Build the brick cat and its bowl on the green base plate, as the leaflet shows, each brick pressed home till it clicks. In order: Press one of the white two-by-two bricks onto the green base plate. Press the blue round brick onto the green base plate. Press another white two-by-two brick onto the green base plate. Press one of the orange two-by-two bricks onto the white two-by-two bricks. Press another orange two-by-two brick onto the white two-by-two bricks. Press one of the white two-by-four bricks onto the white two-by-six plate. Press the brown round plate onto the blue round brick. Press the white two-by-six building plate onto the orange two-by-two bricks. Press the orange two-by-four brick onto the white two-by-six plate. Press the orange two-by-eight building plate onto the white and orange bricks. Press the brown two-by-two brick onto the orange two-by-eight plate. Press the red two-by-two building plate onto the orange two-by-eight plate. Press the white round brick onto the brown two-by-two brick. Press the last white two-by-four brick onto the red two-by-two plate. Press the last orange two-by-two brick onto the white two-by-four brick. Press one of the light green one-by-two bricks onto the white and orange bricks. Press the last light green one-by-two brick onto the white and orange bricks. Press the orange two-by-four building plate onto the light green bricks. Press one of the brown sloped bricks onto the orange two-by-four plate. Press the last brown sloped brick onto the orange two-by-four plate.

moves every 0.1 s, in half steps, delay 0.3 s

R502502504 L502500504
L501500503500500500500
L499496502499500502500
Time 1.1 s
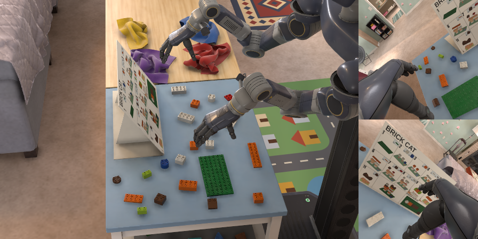C542 R494771647500600500400500490096t515488623i521606624m504606625r487607622l472604602e570775678 L523774541499600500599501510096t515512623i521394624m504394625r487393622l472396602e593773583

L497490498500498504500e477500489
L492482493499496509500e471502483
L488474488500494512500e465504480
L486466485499494513500e460504477
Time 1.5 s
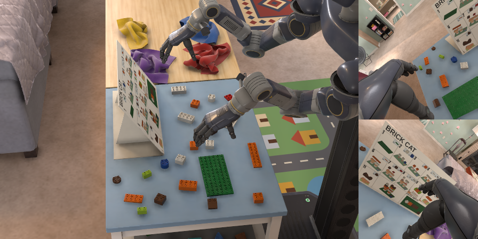C542 R494771647500600500400500490096t515488623i521606624m504606625r487607622l472604602e570775678 L523773541498600500599502510096t515512623i521394624m504394625r487393622l472396602e593773583

L485460482497494517500e457504470
L484454479498494520500e456506465
L485448478497492521500e454506459
L485442478496492523500e453508454
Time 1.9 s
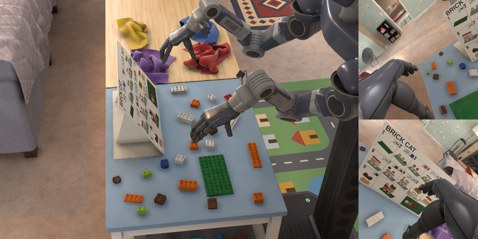C542 R494771647500600500400500490096t515488623i521606624m504606625r487607622l472604602e570775678 L519767537489599499598512515096t515512623i521394624m504394625r487393622l472396602e589774580

L490440478495494525500e451510448
L492438479494496526500e453510442
L495438481492496525500e456510437
L499440486490496524500e459510432
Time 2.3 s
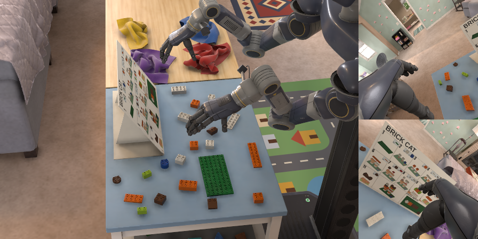C542 R494771647500600500400500490096t515488623i521606624m504606625r487607622l472604602e571775678 L515754531472596495594528519096t515512623i521394624m504394625r487393622l472396602e582776573

L503444490490498524500e463512428
L506450494489502523500e469512422
L507456500486504520500e475510416
L508464507488504516500e481510413
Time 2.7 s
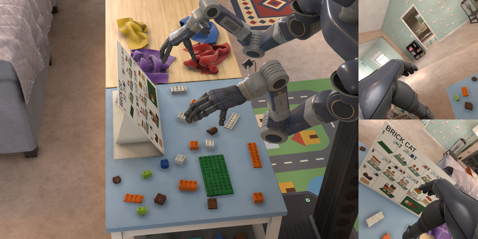C542 R494771647500600500400500490096t515488623i521606624m504606625r487607622l472604602e571775678 L514740526454588488586547519096t515512623i521394624m504394625r487393622l472396602e575779561

L502472513487508514500e487508411
L491482520488512509500e488506410
L481492524490512506500e492502407
L473504526493514500500e500500405
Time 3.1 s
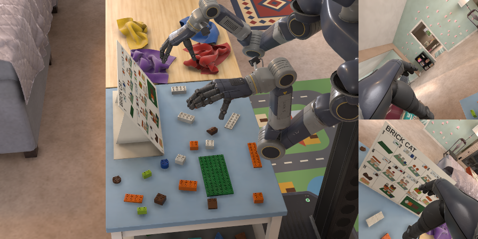C542 R494771647500600500400500490096t515488623i521606624m504606625r487607622l472604602e571775678 L514730526442579481578561512096t515512623i521394624m504394625r487393622l472396602e570781545

L470516524496514495500e509498406
L473530519496512491500e517498408
L476544514497510485500e526500408
L479556508499510481500e534500411
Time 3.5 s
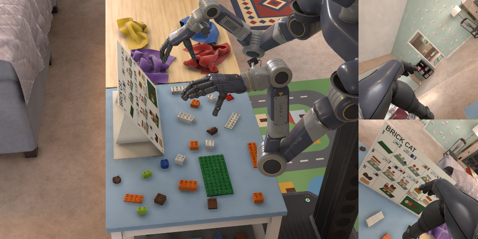C542 R494771647500600500400500490096t515488623i521606624m504606625r487607622l472604602e570775678 L508730530438576481578563498096t515512623i521394624m504394625r487393622l472396602e567780522

L485566503501508478500e542502416
L491576495504504477500e548502422
L499580490505500475500e552502426
L505582484507498472500e554500435
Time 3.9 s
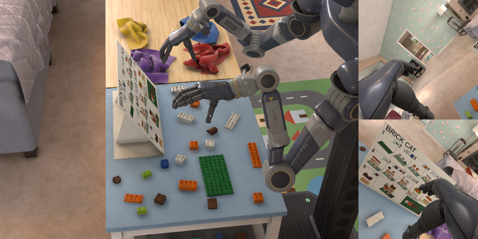C542 R494771647500600500400500490096t515488623i521606624m504606625r487607622l472604602e571775678 L504740531446583484584553493096t515512623i521394624m504394625r487393622l472396602e569778509

L510582483507498472500e558500441
L514582480509496473500e560500445
L519578479509494473500e560500452
L522572478510492476500e558500460
